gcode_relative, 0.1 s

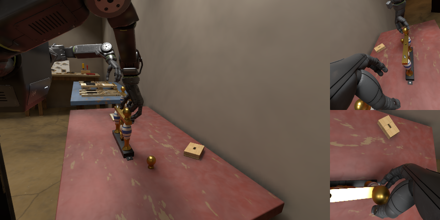R 417 -15 190, -44 28 -85, 72 -46 -52, 44, tips 12 10 104, 20 67 106, 5 67 106, -8 34 51, -19 33 46. L 370 351 277, -22 -20 -95, -66 75 -1, 58, tips 12 -4 104, 20 -74 105, 5 -74 105, -8 -34 56, -18 -33 50. Camera 336 -674 386, 33 91 -27, 94 -32 7

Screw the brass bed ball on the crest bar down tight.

T1 G91 G1 X0.1 Y0.5 Z0.7 A0.4 B0.0 C11.3 S44.1
T1 M100 (ring) 0.1 1.2 1.7
T1 M100 (little) 0.0 -1.0 0.3
T2 G91 G1 X0.0 Y0.0 Z0.0 A0.0 B0.0 C0.0 S58.3
